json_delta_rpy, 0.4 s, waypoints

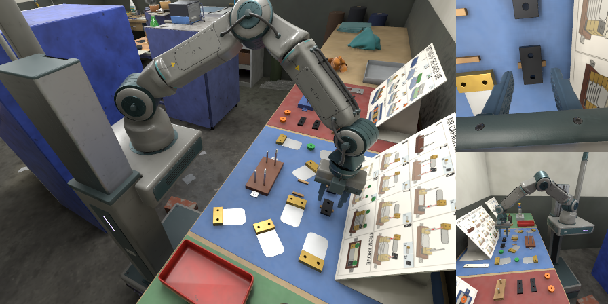R 95 -588 52, 0 0 -100, -7 -100 0, 44. Base. Camera -372 -514 588, 67 35 -66, 42 -90 -5

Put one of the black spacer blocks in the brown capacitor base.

{"arm": {"position": {"x": 1.9, "y": 0.4, "z": -31.4}, "rotation": {"roll": -0.1, "pitch": 0.0, "yaw": 0.0}}}
